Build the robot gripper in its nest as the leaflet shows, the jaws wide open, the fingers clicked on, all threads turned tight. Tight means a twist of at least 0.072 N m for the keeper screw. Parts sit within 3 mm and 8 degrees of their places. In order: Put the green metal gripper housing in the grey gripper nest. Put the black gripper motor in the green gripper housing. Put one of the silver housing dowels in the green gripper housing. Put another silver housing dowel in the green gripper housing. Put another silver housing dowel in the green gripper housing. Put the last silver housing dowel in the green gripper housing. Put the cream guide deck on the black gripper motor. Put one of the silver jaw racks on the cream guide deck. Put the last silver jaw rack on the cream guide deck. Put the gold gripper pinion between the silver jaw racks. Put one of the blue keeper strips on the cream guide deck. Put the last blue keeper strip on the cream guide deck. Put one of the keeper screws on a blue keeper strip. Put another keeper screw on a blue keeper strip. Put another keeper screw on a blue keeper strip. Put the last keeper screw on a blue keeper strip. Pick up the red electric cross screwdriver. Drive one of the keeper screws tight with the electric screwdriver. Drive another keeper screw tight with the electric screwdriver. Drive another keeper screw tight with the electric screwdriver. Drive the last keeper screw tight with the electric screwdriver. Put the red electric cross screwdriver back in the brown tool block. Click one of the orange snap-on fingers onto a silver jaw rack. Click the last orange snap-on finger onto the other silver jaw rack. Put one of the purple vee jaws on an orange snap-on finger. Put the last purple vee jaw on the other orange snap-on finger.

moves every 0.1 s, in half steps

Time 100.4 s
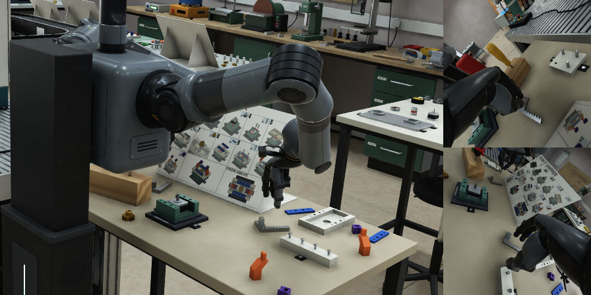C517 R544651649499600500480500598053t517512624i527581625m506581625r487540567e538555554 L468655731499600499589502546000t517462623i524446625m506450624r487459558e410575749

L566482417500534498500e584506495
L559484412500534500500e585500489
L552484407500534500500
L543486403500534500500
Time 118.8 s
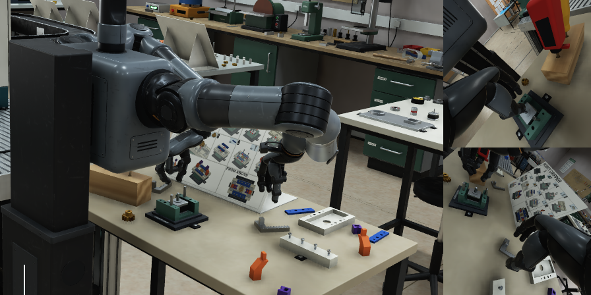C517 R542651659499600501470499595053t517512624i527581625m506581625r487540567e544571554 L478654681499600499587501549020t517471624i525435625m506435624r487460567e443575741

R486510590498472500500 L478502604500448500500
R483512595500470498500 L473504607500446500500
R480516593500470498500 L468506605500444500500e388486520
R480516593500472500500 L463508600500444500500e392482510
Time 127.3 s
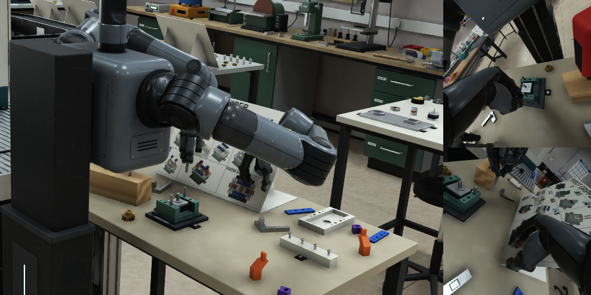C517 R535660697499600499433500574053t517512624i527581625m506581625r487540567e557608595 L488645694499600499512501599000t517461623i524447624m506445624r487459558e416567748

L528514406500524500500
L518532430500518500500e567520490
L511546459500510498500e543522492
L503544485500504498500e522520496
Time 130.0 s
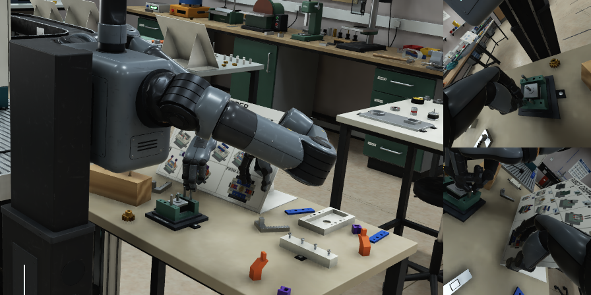C517 R535660697499600499433500574053t517512624i527581625m506581625r487540567e557608595 L491659681499600499523501597000t517461623i524447624m506445624r487459558e433576746

hold
hold
L498504500
L498510502
hold
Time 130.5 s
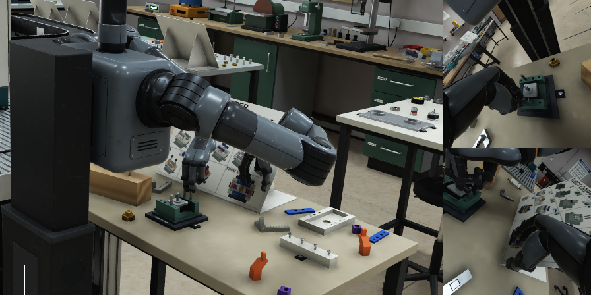C517 R535660697499600499433500574053t517512624i527581625m506581625r487540567e557608595 L491660681499600499523501597000t517461623i524447624m506445624r487459558e433576746

L500504500
Lt500496499r500499500
Lt500497499i500502500m500502500
Lr500500501
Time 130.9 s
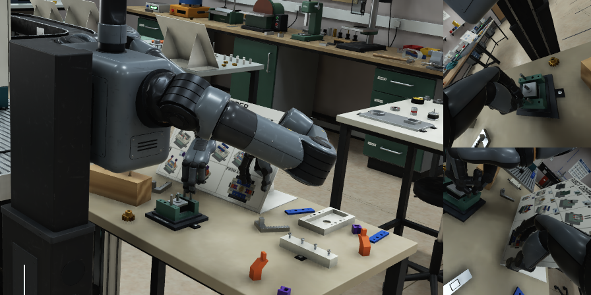C517 R535660697499600499433500574053t517512624i527581625m506581625r487540567e557608595 L491661681499600499523501597000t517461623i524447624m506445624r487458558e433577746

Lm500502499
L500498500
L500494500
L500488500
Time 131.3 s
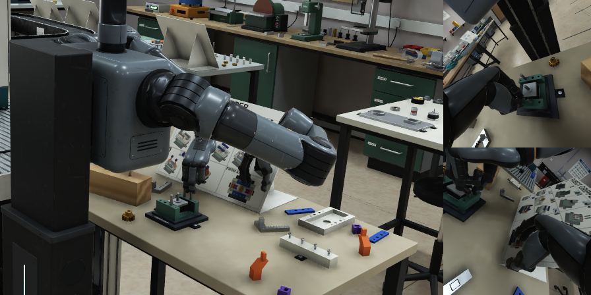C517 R535660697499600499433500574053t517512624i527581625m506581625r487540567e557608595 L491661681499600499523501597000t517461623i524447625m506445624r487458559e433576746

L500486500
L500488500
hold
L500498500
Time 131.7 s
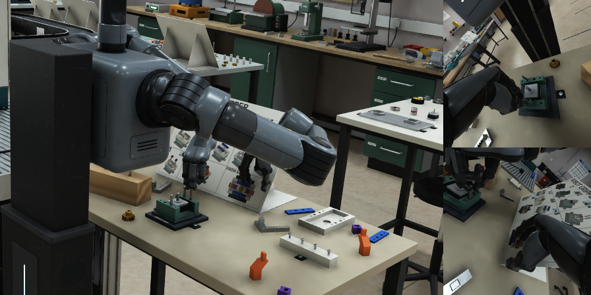C517 R535660697499600499433500574053t517512624i527581625m506581625r487540567e557608595 L491658681499600499523501597000t517461623i524447625m506445624r487458559e432575746

hold
hold
L500498498498500500500
L502498498496500499500
hold
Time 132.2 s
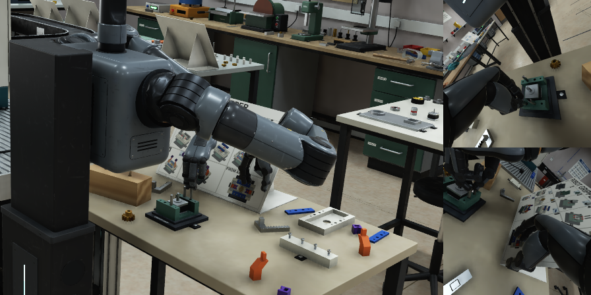C517 R535660697499600499433500574053t517512624i527581625m506581625r487540567e557608595 L491658680499600498523502597000t517461623i524447625m506445624r487458559e432576746

L500502500
hold
hold
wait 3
L500502500
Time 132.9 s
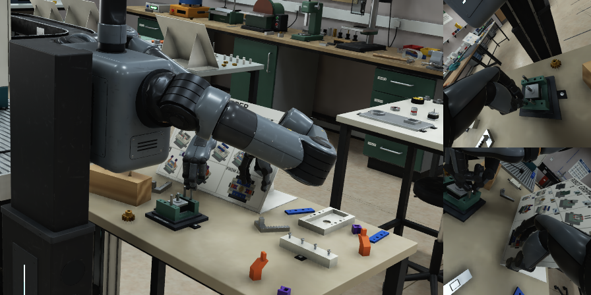C517 R535660697499600499433500574053t517512624i527581625m506581625r487540567e557608595 L492658680500600497523503597000t517461623i524447625m506445624r487458559e432576746

L500504500
L500504500
L500504500
hold
L500504500
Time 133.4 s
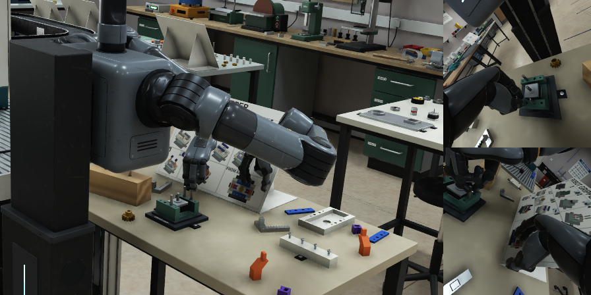C517 R535660697499600499433500574053t517512624i527581625m506581625r487540567e557608595 L492659680500600497523502597000t517461623i524448625m506446624r487458559e432577746

Lt501495499i500502499m500503499
Lt501494498i500503499
hold
Lr500500499
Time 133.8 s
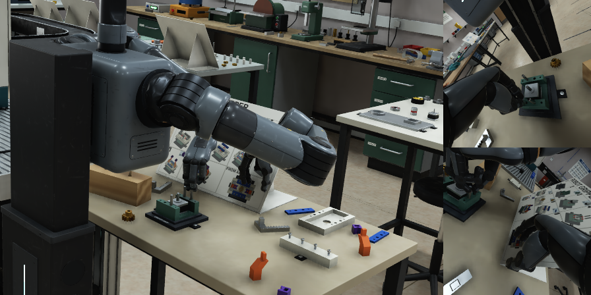C517 R535660697499600499433500574053t517512624i527581625m506581625r487540567e557608595 L492659680500600497523502597000t517460623i524448624m506446624r487458559e432577746

hold
L498504500
hold
hold
